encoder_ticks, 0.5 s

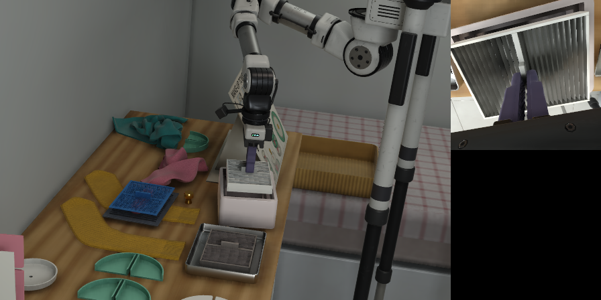R joints 6 106 -105 135 -89 68 -80, 426 288 125, 1 1 -100, 43 -90 0, 5. Torso joints 672. Base. Camera -194 1901 870, 36 -85 -38, -90 -42 8
2122,3256,850,3578,1033,2819,1139,5,672,0,0,2048

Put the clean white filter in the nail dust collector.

2095,3216,778,3559,959,2797,1156,0,672,0,0,2048
